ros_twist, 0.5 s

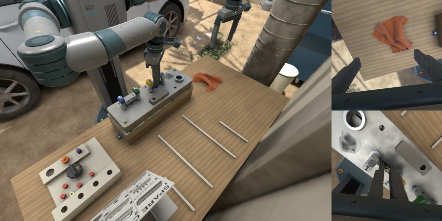R 487 13 978, 0 0 -100, 54 -84 0, 12. L 544 448 1039, 0 0 -100, -18 -98 0, 128. Base. Camera 918 -356 1482, -43 43 -79, 70 72 1

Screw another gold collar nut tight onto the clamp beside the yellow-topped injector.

right_twist: {linear: {x: -0.001, y: 0.001, z: 0.000}, angular: {x: 0.00, y: 0.00, z: -2.02}}
right_gripper: {position: 0.000}
left_twist: {linear: {x: 0.000, y: 0.000, z: 0.000}, angular: {x: 0.00, y: 0.00, z: 0.00}}
left_gripper: {position: 0.128}
cmd_vel: {linear: {x: 0.000, y: 0.000}, angular: {z: 0.000}}
